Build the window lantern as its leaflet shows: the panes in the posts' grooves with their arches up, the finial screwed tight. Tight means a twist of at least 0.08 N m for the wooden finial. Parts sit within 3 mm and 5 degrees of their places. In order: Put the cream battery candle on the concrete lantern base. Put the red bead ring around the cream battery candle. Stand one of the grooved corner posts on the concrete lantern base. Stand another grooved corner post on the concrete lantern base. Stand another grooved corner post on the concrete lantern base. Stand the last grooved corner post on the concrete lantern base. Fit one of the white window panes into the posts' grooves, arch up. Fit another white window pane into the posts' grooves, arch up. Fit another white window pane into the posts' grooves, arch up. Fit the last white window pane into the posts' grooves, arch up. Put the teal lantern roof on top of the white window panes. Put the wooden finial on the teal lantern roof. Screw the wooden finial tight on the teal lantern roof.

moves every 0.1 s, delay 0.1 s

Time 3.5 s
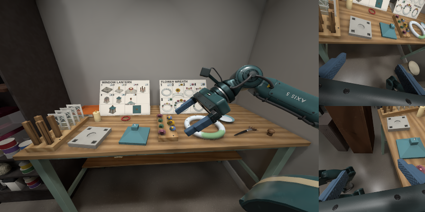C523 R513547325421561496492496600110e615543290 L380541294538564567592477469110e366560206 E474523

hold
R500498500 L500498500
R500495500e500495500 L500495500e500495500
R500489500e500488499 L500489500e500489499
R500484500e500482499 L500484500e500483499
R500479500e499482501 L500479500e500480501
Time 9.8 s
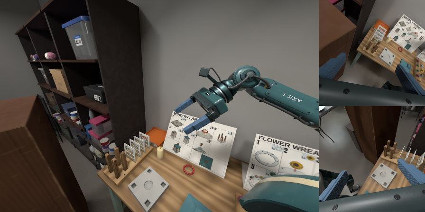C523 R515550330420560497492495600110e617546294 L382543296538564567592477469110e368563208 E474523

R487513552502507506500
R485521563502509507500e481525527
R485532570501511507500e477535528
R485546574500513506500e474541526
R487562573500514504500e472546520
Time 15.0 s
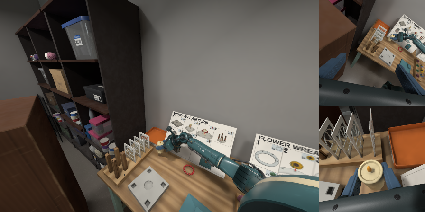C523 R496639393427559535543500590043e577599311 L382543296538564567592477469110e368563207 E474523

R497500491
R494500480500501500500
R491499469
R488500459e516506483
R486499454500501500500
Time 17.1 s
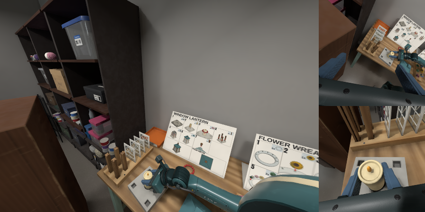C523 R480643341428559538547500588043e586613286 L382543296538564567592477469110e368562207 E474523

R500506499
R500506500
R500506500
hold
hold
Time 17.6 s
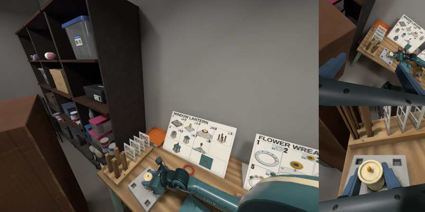C523 R480646342428559538547500588043e586613285 L382543296538564567592477469110e368562207 E474523

R500501500500500500523
hold
hold
hold
hold
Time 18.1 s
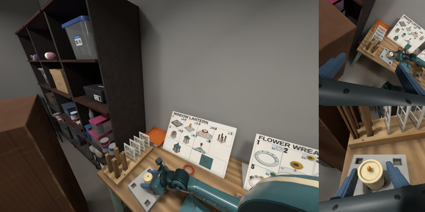C523 R480646342428559538547500588066e586613285 L382543296538564567592477469110e368562207 E474523

R500500500
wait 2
R503496498
R507490497
R511479497500502500500
R516471499500504500512
R528473505500508500500
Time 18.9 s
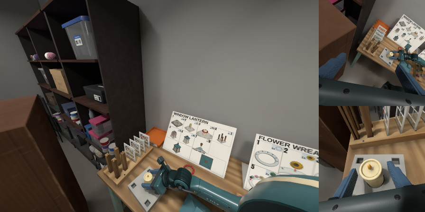C523 R483642341429559538548500588066e588612284 L382543296538564567592477469110e368562207 E474523

R539481514500512499512
R546493518499514500500
R548502519499514500507
R549507519500514499500e521486482
R549508519500514499505
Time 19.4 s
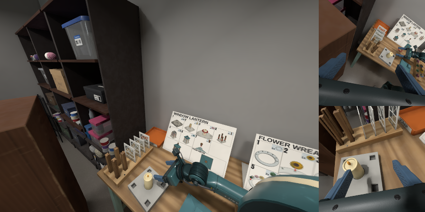C523 R500634346437559550562501578088e599605278 L382543296538564567592477469110e368563207 E474523

R548509519500514500500
R548512519500515500500
R547516518499515499500
R546518517499514499505e503500484
R541520515500512500500e500501487
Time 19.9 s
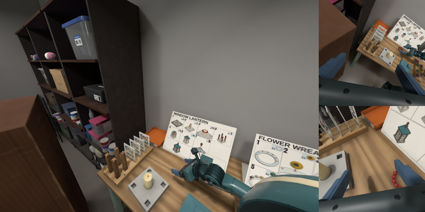C523 R528640357454561565582501558096e606602268 L382543296538564567592477469110e368563207 E474523

R535520513500511500500e494508486
R525517509500508499500e490512487
R515511505500505499500e491511490
R507505503e494506495
R502501501500501500500e497503498
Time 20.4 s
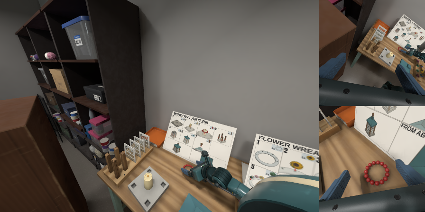C523 R544649362465561571590500544101e604604261 L382543296538564567592477469110e368563207 E474523

R500500500
hold
R500501500
R499505502
R498511504500501500493
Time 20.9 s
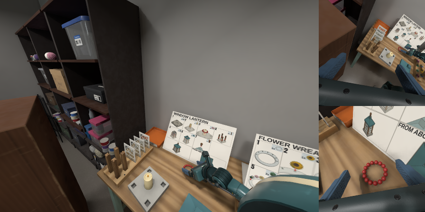C523 R545649363466561571590500543101e603605261 L382543296538564567592477469110e368562207 E474523

R497517506
R497521507500500500487
R497519506500500500500
R498514505
R499507502
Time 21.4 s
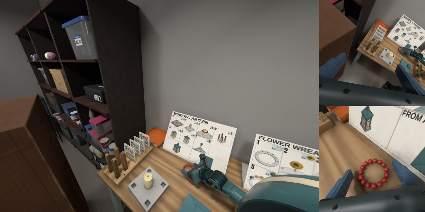C523 R543658366466561572591500542087e598609263 L382543296538564567592477469110e368562207 E474523

hold
hold
R500500500500500500478
hold
hold
hold
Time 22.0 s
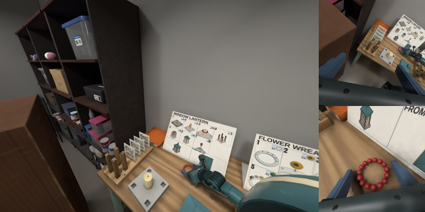C523 R543659366467561572591500542079e597610263 L382543296538564567592477469110e368563207 E474523

hold
hold
R500497500500500500494
R500492500
R501484500
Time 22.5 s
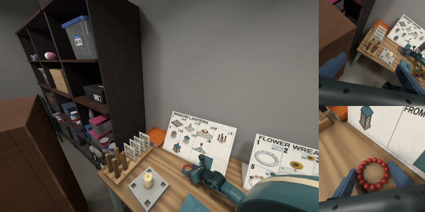C523 R543659366467561572591500542069e598610263 L382543296538564567592477469110e368562207 E474523

R500475500
R500473500
R500479500
R500488500
R500495500
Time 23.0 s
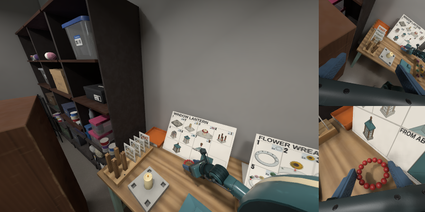C523 R543648366467561572591500542069e601607263 L382543296538564567592477469110e368563207 E474523

hold
hold
R493498498500498500500
R485496494500495500500
R472491489500490500500
R461487484500485500500
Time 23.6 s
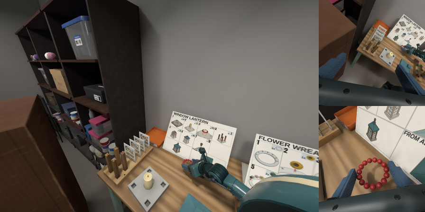C523 R540646365464561571589500545069e601607264 L382543296538564567592477469110e368563207 E474523

R453482481500482500500
R450480479500481500500
R449478478500480500500
R450477478500480500500e500490532
R450478478499480500500
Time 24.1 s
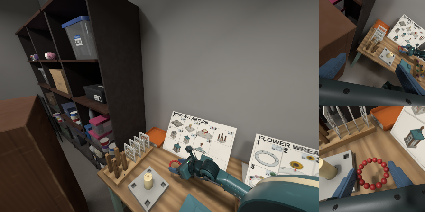C523 R517637355445561557572500570069e602604274 L382543296538564567592477469110e368563207 E474523

R450480478499480500500
R449486478500480501500
R451492478500481501500
R459502482500484500500
R469509486500488500500
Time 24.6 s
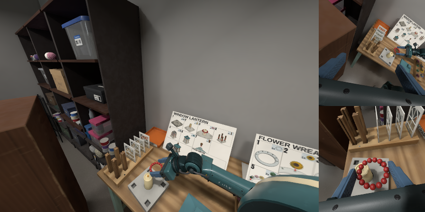C523 R491629344428561534543500590069e595604289 L382543296538564567592477469110e368562208 E474523

R483514493500493500500
R495514497
R500509500
R501505500
hold
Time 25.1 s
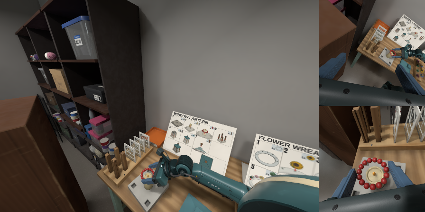C523 R482634340425561525532500595069e590607292 L382543296538564567592477469110e368562207 E474523

hold
hold
R500503501
R500505501500499501500
R500507500
R501507500500499501500
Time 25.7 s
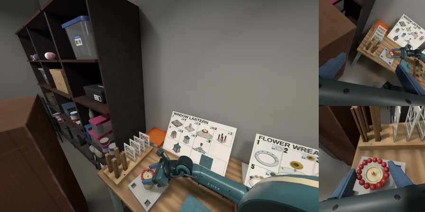C523 R482635340424561525532500595069e590607291 L382543296538564567592477469110e368562208 E474523

R500509500
R500512500
R500519500
R500526500
R500527500
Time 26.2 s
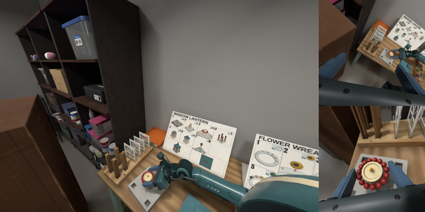C523 R482642340424560524531501595069e590608290 L382543296538564567592477469110e368562207 E474523

R500525500
R500518500
R500511499
R500505500
hold
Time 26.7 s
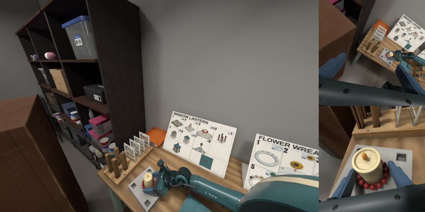C523 R482653340424560524531501595069e588610288 L382543296538564567592477469110e368562207 E474523

hold
R500501500500500500524
hold
hold
hold
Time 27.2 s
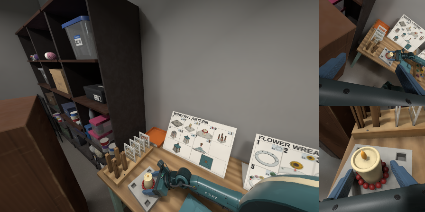C523 R482653341424560525531500595083e588610288 L382543296538564567592477469110e368562207 E474523

hold
hold
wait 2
R504495499
R508489498
R510477497500500499500
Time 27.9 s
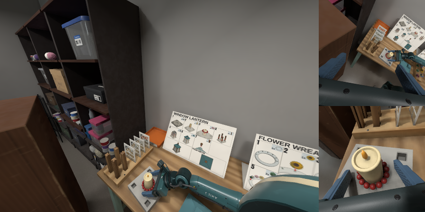C523 R483652340424560525531501595093e589610288 L382543296538564567592477469110e368563208 E474523

R507469497499501498489
R489466502498503496500
R470469508498506494482
R458471511497507492500
R456472511497507492490
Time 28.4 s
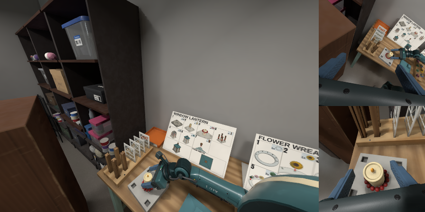C523 R480638341428564526535501594074e585610291 L382543296538564567592478469110e368563208 E474523

R457473511497507492500
R457473511496507492489
R457473510496507492500
R457474510496507492488
R459478509496507493500
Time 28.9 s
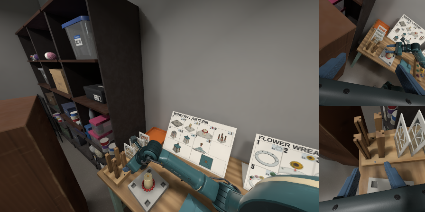C523 R457624346442576530547501589054e553612306 L382543296538564567592478469110e368562208 E474523

R462482508496506493500e453473523
R472490506497505495500e470474520
R483497505499503497500e484482513
R493502502499501499500
hold
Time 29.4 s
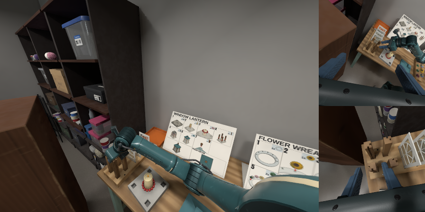C523 R441617350454583531555500583043e532601316 L382544296538564567592477469110e368563207 E474523

hold
R499505501
R497512502500500500496
R495519502
R495523503
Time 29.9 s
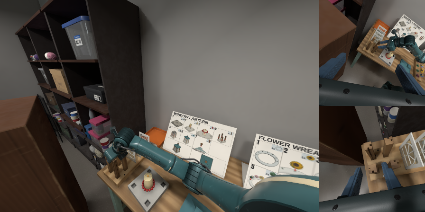C523 R439619351454584530555500583042e532601316 L382543296538564567592477469110e368563208 E474523

R496521503500499500500
R497515502
R498508501
hold
hold
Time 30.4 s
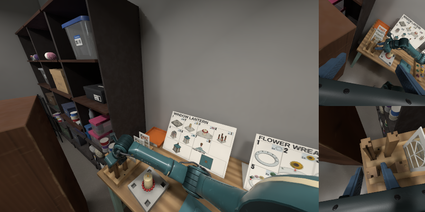C523 R437628352454584530554500584039e531603314 L382543296538564567592477469110e368562207 E474523

R500500500500500500470
hold
hold
hold
hold
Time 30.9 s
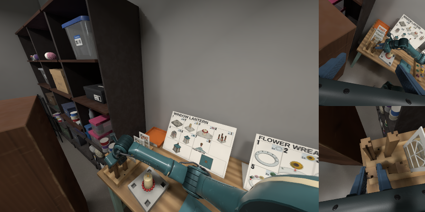C523 R437628352454584530554500584020e531603314 L382543296538564567592477469110e368562207 E474523

hold
R500498500
R500494500
R500488500
R500479500
R501472500
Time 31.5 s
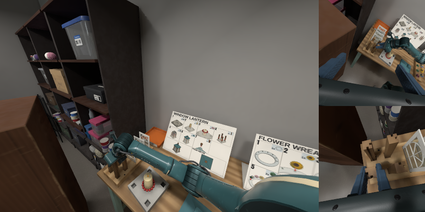C523 R437626352454584530554500584019e531602314 L382543296538564567592477469110e368562207 E474523

R500474500
R500483500
R500492500
hold
R500500500
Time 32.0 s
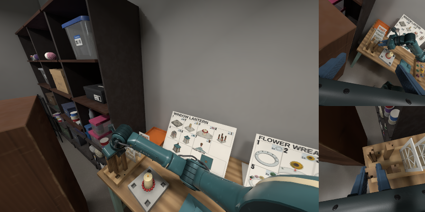C523 R438615352454584530554500584019e530598317 L382543296538564567592477469110e368562207 E474523

hold
R501500500
R505497501500501500500
R513494502500502500500
R526491505500503500500
R538491507500504500500e527505501
R547496509500505500500e535508499
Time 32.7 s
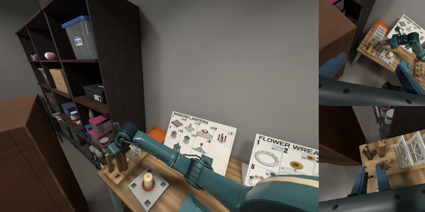C523 R445613353455584531557500582019e534599318 L382543296538564567592477469110e368562207 E474523

R551504510500506500500e540509497
R552510511499506500500e544508494
R551513510499505500500e544506491
R548514509500505499500
R542514508500505499500
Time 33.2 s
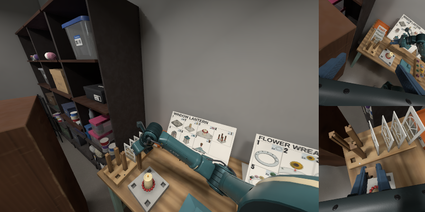C523 R472616358458584535565501576019e555603316 L382544296538564567592477469110e368563207 E474523

R528512506
R514510503
R504507500500501500500
R501503500
hold
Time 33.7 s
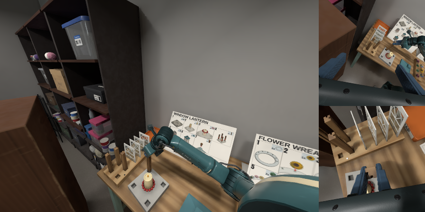C523 R482621360460584537568501573019e567604312 L382544296538564567592477469110e368563207 E474523

hold
R500503500501499500500
R499506500
R500508500
R500507500
R500508500
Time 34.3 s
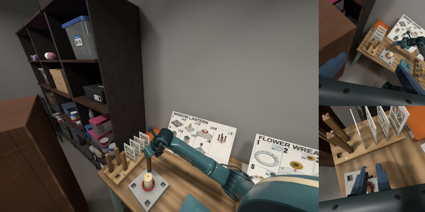C523 R482623360459584537568500574019e567605311 L382544296538564567592477469110e368563207 E474523

R500509500
R500509500
R500508500
R500505500
hold
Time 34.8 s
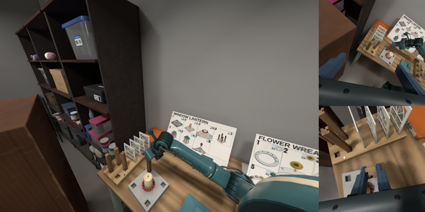C523 R482627360459583537568500574019e568606309 L382544296538564567592477469110e368563207 E474523

hold
R500500500500500500523
hold
hold
hold
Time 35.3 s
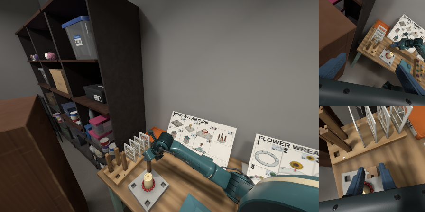C523 R482628360459583537568500574036e568606309 L382544296538564567592477469110e368563207 E474523

hold
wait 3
R502494498
R503487496
R495476497499499499500
R483469500497497497500
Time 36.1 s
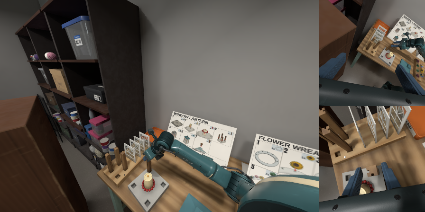C523 R482626360459583537568500574042e569605310 L382544296538564567592477469110e368563207 E474523

R468470505496496496500
R458477509495496495500
R452487512496495495500
R449495513496495495500e443481513
R448503512496496495500e443481508
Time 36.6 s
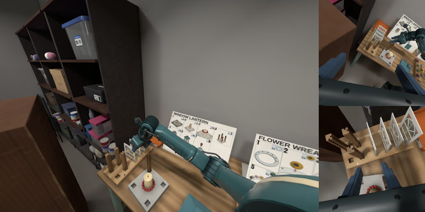C523 R466613363463588529562500578042e548597321 L382544296538564567592477469110e368563207 E474523

R448506512496496495500e445478504
R452509512497496495500
R457509511498496496500
R468508508499497497500
R480506505
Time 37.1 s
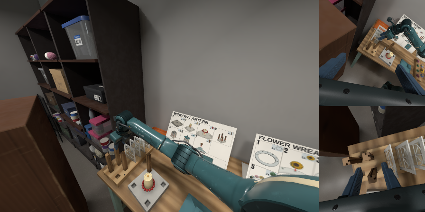C523 R440616369470593520556500583042e520585323 L382543296538564567592478469110e368562208 E474523

R491504503500500500500
hold
hold
hold
hold
R500506501
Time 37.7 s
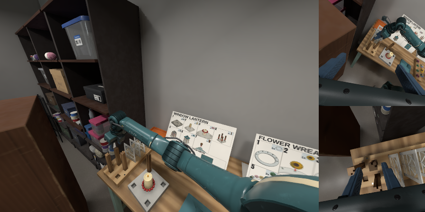C523 R435617370471594519555500583042e514581322 L382543296538564567592477469110e368562208 E474523

R499512501499499500500
R498519502
R497522502499499500494
R497521502500500499500
R498515501
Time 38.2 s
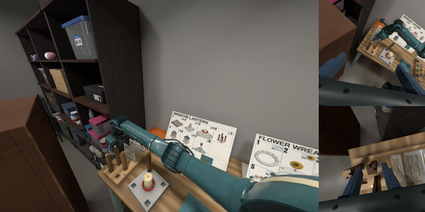C523 R434624371471594518554501584038e513582321 L382543296538564567592477469110e368562208 E474523

R499507501
R500503500
hold
R500500500500500500473
hold
